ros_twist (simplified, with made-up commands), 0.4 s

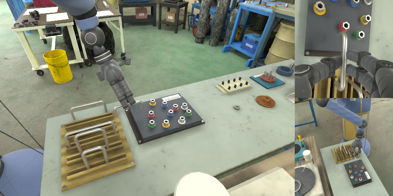R 784 -167 114, 32 -28 -90, 17 -92 35, 4, tips 0 -14 176, 15 13 178, -15 12 178. Camera 759 -699 562, 15 76 -63, 98 -20 -1

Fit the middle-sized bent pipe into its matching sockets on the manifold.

twist: {linear: {x: 0.221, y: 0.006, z: 0.009}, angular: {x: -0.01, y: -0.02, z: -0.03}}
gripper: {position: 0.000}
thumb: {thumb_x: 0.000, thumb_y: 0.000, thumb_z: 0.000}
index: {index_x: 0.000, index_y: 0.000, index_z: 0.000}
middle: {middle_x: 0.000, middle_y: 0.000, middle_z: 0.000}
